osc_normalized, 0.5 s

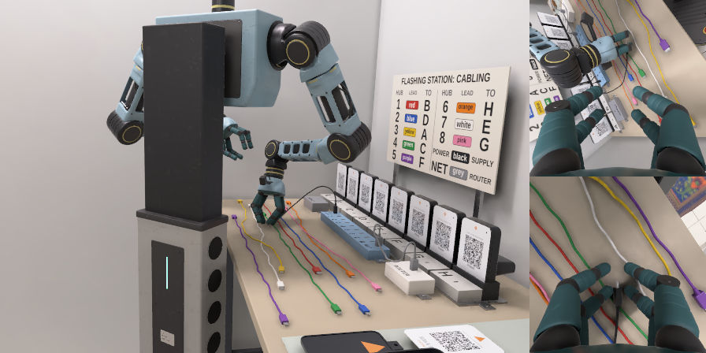R 230 -49 22, -34 -3 -94, -11 99 1, 16, tips 19 -17 131, 19 16 131, -19 17 131, -19 -15 131. L 332 116 215, 0 -71 -70, 0 70 -71, 39, tips 19 27 131, 19 -28 131, -19 -28 131, -19 28 131. Base. Camera -944 -726 407, 85 50 -18, 51 -86 3

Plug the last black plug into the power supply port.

[-0.003, -0.005, 0.010, 0.000, 0.000, 0.000, 0.70, 0.000, 0.000, 0.000, 0.000, 0.000, 0.000, 0.000, 0.000, 0.000, 0.000, -0.016, 0.002, 0.000, 0.000, 0.000, 0.000, 0.000, 0.000, 0.31, 0.000, 0.000, 0.000, 0.000, 0.000, 0.000, 0.000, 0.000, 0.000, 0.000, 0.000, 0.000, 0.000, 0.000, 0.000]
